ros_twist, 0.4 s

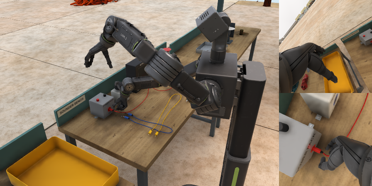R 650 -136 59, 55 59 -59, -16 -62 -77, 15, tips 14 20 91, 14 59 91, 5 36 62, -8 34 54, -18 32 49. L 528 212 536, 0 0 -100, -100 0 0, 81, tips 13 10 103, 18 -89 104, 3 -90 105, -11 -90 102, -24 -88 86. Base. Camera 43 1099 973, 28 -81 -50, -95 -31 -3

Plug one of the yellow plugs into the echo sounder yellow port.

right_twist: {linear: {x: -0.160, y: 0.041, z: 0.059}, angular: {x: -0.45, y: -0.02, z: 0.85}}
right_gripper: {position: 0.014}
right_thumb: {thumb_x: 0.000, thumb_y: 0.000, thumb_z: 0.000}
right_index: {index_x: 0.000, index_y: -0.003, index_z: -0.001}
right_middle: {middle_x: 0.000, middle_y: 0.000, middle_z: 0.000}
right_ring: {ring_x: 0.000, ring_y: -0.003, ring_z: 0.003}
right_little: {little_x: 0.000, little_y: 0.000, little_z: 0.000}
left_twist: {linear: {x: 0.000, y: 0.000, z: 0.000}, angular: {x: 0.00, y: 0.00, z: 0.00}}
left_gripper: {position: 0.081}
left_thumb: {thumb_x: 0.000, thumb_y: 0.000, thumb_z: 0.000}
left_index: {index_x: 0.000, index_y: 0.000, index_z: 0.000}
left_middle: {middle_x: 0.000, middle_y: 0.000, middle_z: 0.000}
left_ring: {ring_x: 0.000, ring_y: 0.000, ring_z: 0.000}
left_little: {little_x: 0.000, little_y: 0.000, little_z: 0.000}
cmd_vel: {linear: {x: -0.001, y: 0.000}, angular: {z: 0.001}}
